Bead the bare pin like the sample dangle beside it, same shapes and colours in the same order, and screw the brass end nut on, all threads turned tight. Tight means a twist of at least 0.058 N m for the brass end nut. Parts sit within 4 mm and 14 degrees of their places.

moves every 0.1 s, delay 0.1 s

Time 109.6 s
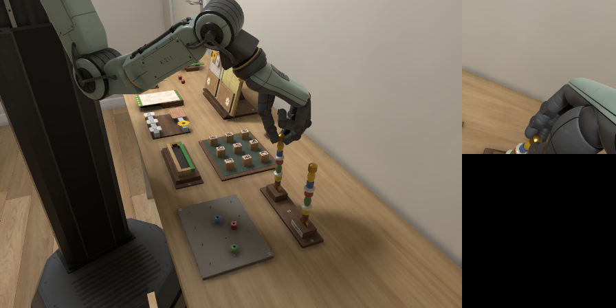C533 R523589411500600500600500502004t517544648i533566651m511569650r486550575e424566443

Rt507511497i495497498
Ri495496498m498492499
Rm499493498
Rt503499499i500502499m497499500
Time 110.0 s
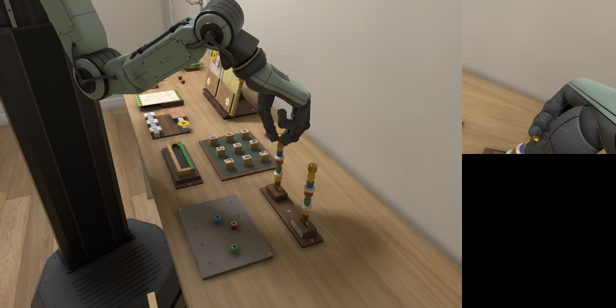C533 R523589411500600500600500502005t523544649i527571651m507565650r486550575e424566443

Rt503496500i502504500m495501500
Rt502496499i503503499m495503500
Rt496496500i506499500m499506500
Rt489498500i508494500m505509500
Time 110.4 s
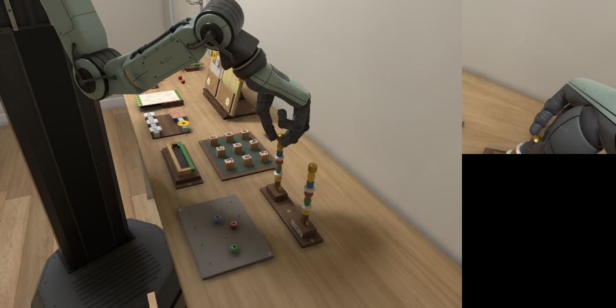C533 R523589411500600500600500502009t527541648i528574650m502564650r486550575e424566443

Rt485500500i508490500m509510500
Rt488502500i504490500m509507500
Rt495506499i500492499m506501499
Rt502510499i496493499m503494499
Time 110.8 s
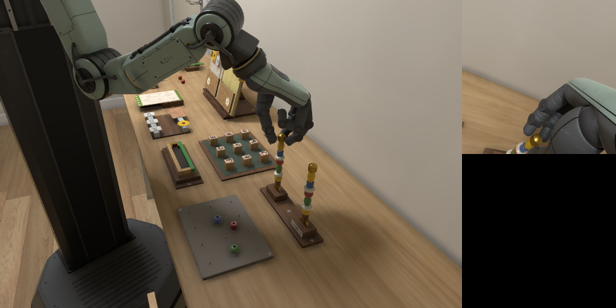C533 R523589411500600500600500502012t513539648i537566650m510575650r486550575e424566443

Rt505513498i494494498m500491498
Rt507509498i496498499m499491498
Ri497499499
Rt507508498i497499499m497492498
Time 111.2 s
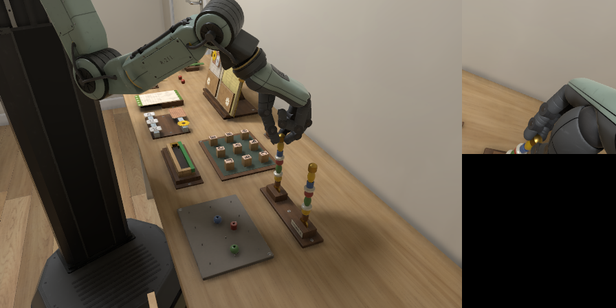C533 R523589411500600500600500502003t513545648i533562650m513571649r486550575e424566443

Rt507509498i497499499
Rt508509497i496499498m496492498
Rt509510497i496498498m496491498
Ri495498498m496491498
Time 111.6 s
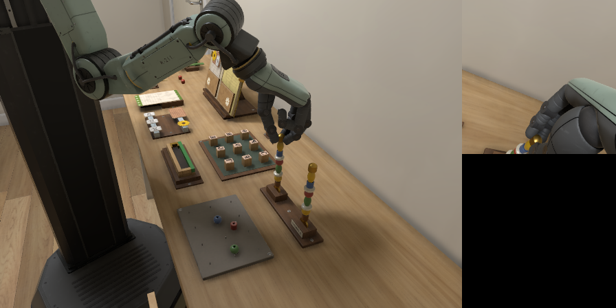C533 R523589411500600500600500502005t516543648i532566651m511570650r486550575e424566443

Rt507512496m497491498
Rt506512496i496495498m498492498
Rt504501499i499501499m498498500
Rt503497500i501503500m495501501
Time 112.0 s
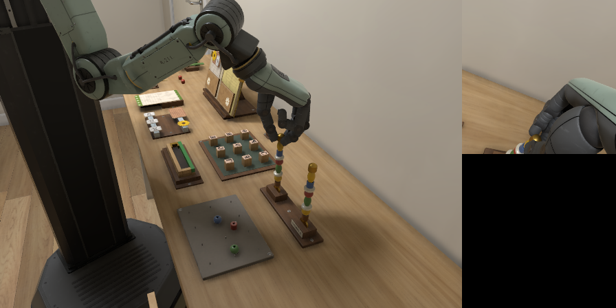C533 R523589411500600500600500502004t525544648i527571651m507563649r486550575e424566443

Rt502496500i503504500m495503501
Rt498496500i505501500m497505500
Rt492497500i507496500m503508500
Rt486499500i508490500m508511500
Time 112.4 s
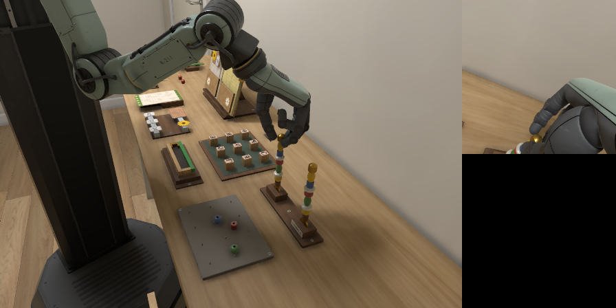C533 R523589411500600500600500502010t527540648i529575651m502565650r486550575e424566443

Rt486501500i506489500m510509500
Rt492504500i502491499m507504500
Rt499509499i497493499m504496499
Rt504512498i494494498m501492498
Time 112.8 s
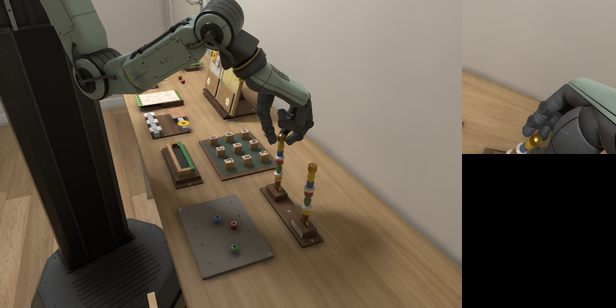C533 R523589411500600500600500502010t512540648i538564651m511575650r486550575e424566443

Rt507511498i495497499m499490497
hold
Rt507508498i497499499
Rt507509497i497499498m497493498
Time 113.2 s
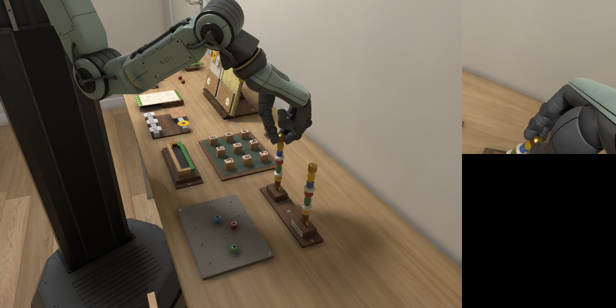C533 R523589411500600500600500502003t514544648i533563651m513571649r486550575e424566443

R500500500t507509497i496499498m496492498
Rt507509497i496498498m496492499
Rt507510497i495497498m496491499
Rt507511497i495497498m497491499
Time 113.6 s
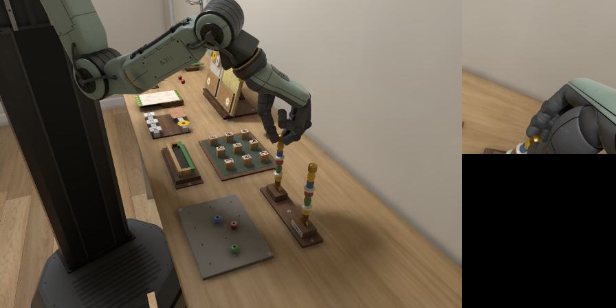C533 R523589411500600500600500502005t518544648i531568651m510568649r486550575e424566443

Rm498492498
Rt504501500i498501500m498498500
Rt503499499i501502499m496500500
Rt503497499i502503499m495502500
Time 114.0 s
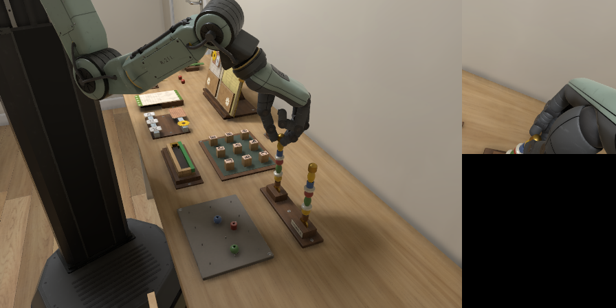C533 R523589411500600500600500502005t524543649i526572651m506563650r486550575e424566443

Rt501497499i504502499m496503500
Rt495496500i506498500m501507500
Rt488498500i508493500m506510500
Rt485500500i507489500m509510500
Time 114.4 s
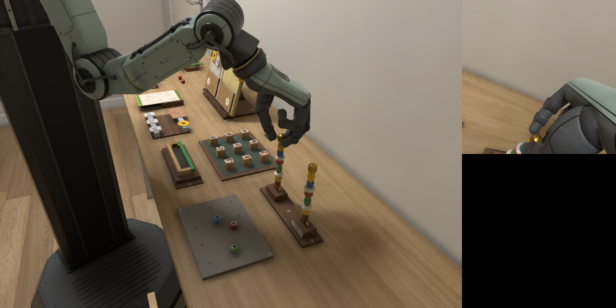C533 R523589411500600500600500502011t526540648i530574650m502566650r486550575e424566443

Rt489503500i504490500m508506500
Rt497507499i499492499m505499499
Rt503511499i495493499m502493499
Rt505513498i494494498m500491498
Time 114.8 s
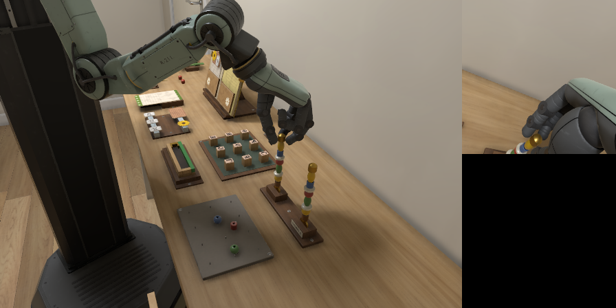C533 R523589411500600500600500502008t511541648i537563650m512575650r486550575e424566443

Rt506509499i496498499m499491498
Rt507508498i497499499
Ri497500499m498492497
Rt508508497i497500499m497491497
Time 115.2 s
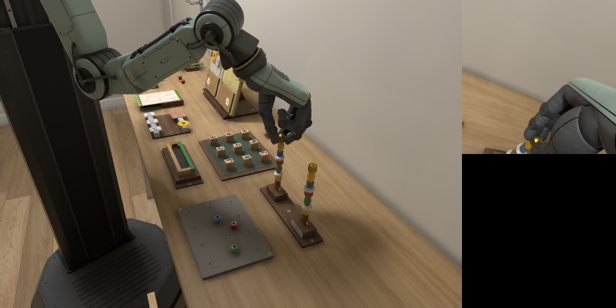C533 R523589411500600500600500502003t514545648i533562650m513572650r486550575e424566443

Rt508509497i496499498m496490497
Rt509510497i495498498m496490498
Rt508511497i495497498m496491499
Rt507512497i495496498m497492499
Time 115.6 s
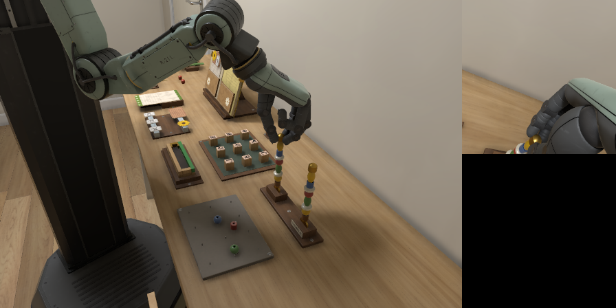C533 R523589411500600500600500502006t519543648i530569651m509567649r486550575e424566443

Rt504512496
Rt503500499i500501499m497500500
Rt502497499i502503499m495502500
Rt501496500i503503500m495503501
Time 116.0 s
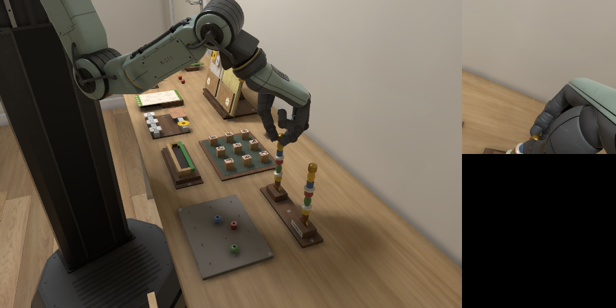C533 R523589411500600500600500502004t526544648i526572651m506562649r486550575e424566443

Rt497496500i505500500m498506500
Rt491497500i508495500m504509500
R500500500t486499500i509490500m509511500
Rt487501500i505490500m509509500
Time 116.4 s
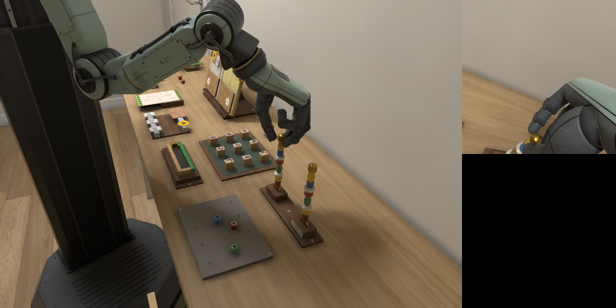C533 R523589411500600500600500502012t523539648i532573650m503568649r486550575e424566443

Rt493505500i501492500m506502500
Rt500509499i496493499m503495499
Rt505513498i494493498m501491498
Rt507510499i495497499m499490498
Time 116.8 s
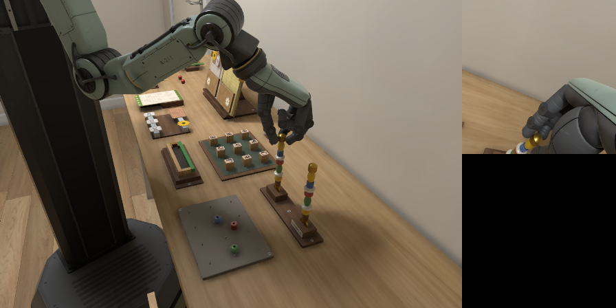C533 R523589411500600500600500502006t512543648i536562651m512574650r486550575e424566443

Rt507508498
Ri497499499
Rt507509497i497499498m497492497
Rt508509497i496499498m496492498
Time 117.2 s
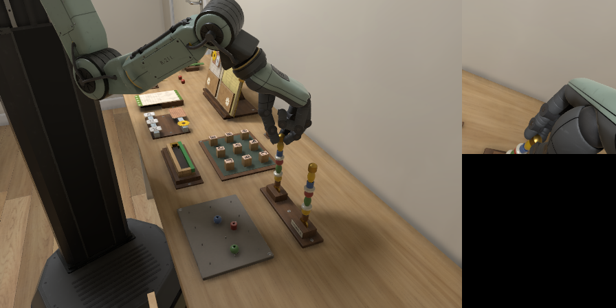C533 R523589411500600500600500502003t515544648i533564651m512570650r486550575e424566443

Rt508510497i496498498m496492498
Rt508510497i495497498m497491499
Rt507511496i496496497m498492498
Ri496496497m498492498
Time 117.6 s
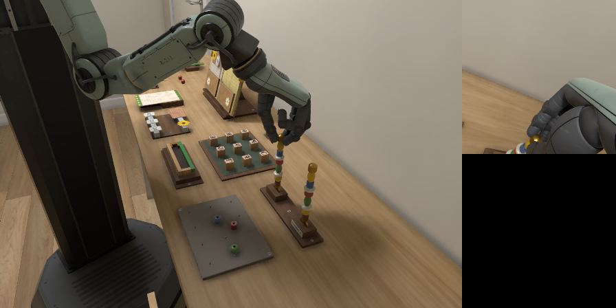C533 R523589411500600500600500502005t520543649i529569651m508567650r486550575e424566443

Rt504501499i498501499m498498499
Rt503498500i501503500m495500500
Rt503496500i502503500m495502501
Rt500497500i504501500m496504501
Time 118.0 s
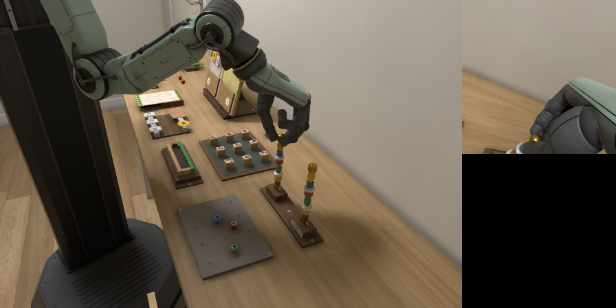C533 R523589411500600500600500502007t526542648i526573650m505563649r486550575e424566443

Rt493497500i507497500m502508500
Rt487498500i509491500m507510500
Rt485500500i507489500m510510500
Rt491503500i502491500m507505500
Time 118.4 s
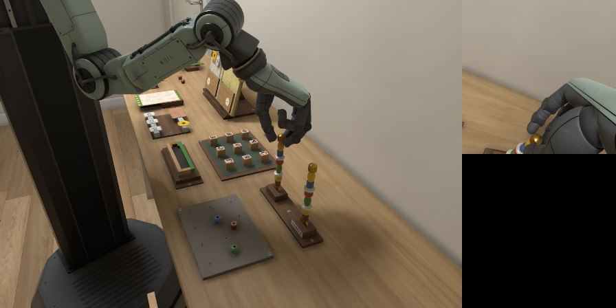C533 R523589411500600500600500502013t520539648i534571651m505570650r486550575e424566443

Rt498508499i498493499m504498499
Rt504512498i494493498m501492498
Rt505513498i494494498m500491498
Rt506509498i496498499m499492498
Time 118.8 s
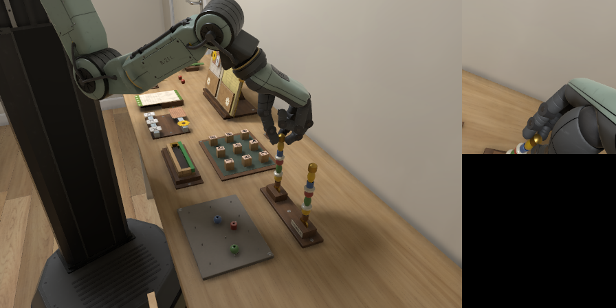C533 R523589411500600500600500502003t513544648i535561650m512573649r486550575e424566443

Rt507508498i497499499m498492498
Ri497499499
Rt508508497i497499498m497491497
Rt508509497i496499498m496491498
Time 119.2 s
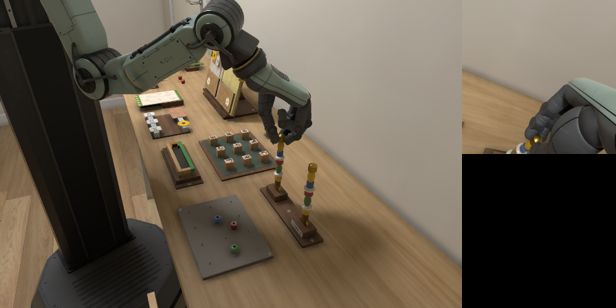C533 R523589411500600500600500502004t515544648i532564651m512571650r486550575e424566443

Rt507511496i496498497m496491498
Rt505511497i495497498m497492499
Rt504511497m498493499
Ri497495498m499494499
